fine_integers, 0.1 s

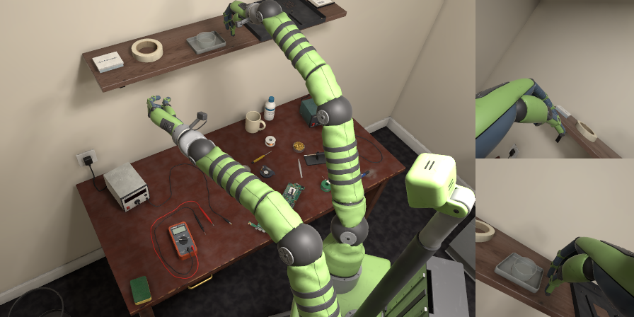R 610 -751 1523, 29 -28 -91, 65 -64 41, 13, tips 15 27 147, 23 56 144, 6 55 144. L 720 -346 1499, 38 -89 -25, -89 -29 -34, 4, tips 17 -28 146, 15 -59 144, 6 -35 82. Camera 308 523 2363, 12 -63 -77, -97 -25 5
61008,-75068,152347,25367,10597,2290,1295,1511,2738,14690,2315,5561,14410,600,5507,14371,71971,-34599,149910,15618,-14901,15447,353,1692,-2832,14633,1486,-5900,14366,624,-3471,8217

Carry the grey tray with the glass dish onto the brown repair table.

63226,-75614,150470,25590,10713,2066,1360,1519,2706,14691,2278,5521,14433,600,5588,14409,72011,-34617,149887,15620,-14900,15446,214,1550,-2265,14449,1463,-5872,14362,626,-3439,8301
